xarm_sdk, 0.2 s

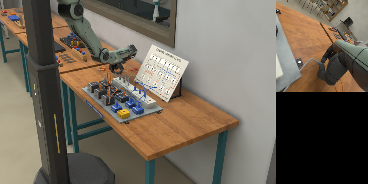R 538 335 27, 7 15 -99, -53 85 9, 0, tips 22 42 128, 25 67 131, 8 54 76, -14 52 68. Base. Camera -627 -1844 1078, 48 76 -44, 85 -53 1
arm.set_servo_cartesian([538.2, 335.1, 27.0, 174.9, 7.7, -148.8])
arm.set_gripper_position(0)
arm.move_thumb(22.3, 41.7, 128.4)
arm.move_index(24.8, 66.7, 131.0)
arm.move_middle(7.8, 54.1, 76.0)
arm.move_ring(-14.2, 52.2, 67.7)
base.move(0.0, 0.0, 0.0)

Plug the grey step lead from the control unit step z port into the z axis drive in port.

arm.set_servo_cartesian([535.2, 350.1, 15.2, 174.8, 6.3, -150.1])
arm.set_gripper_position(2)
arm.move_thumb(22.8, 48.7, 125.9)
arm.move_index(26.3, 58.2, 126.0)
arm.move_middle(7.8, 54.0, 76.3)
arm.move_ring(-13.7, 51.6, 67.6)
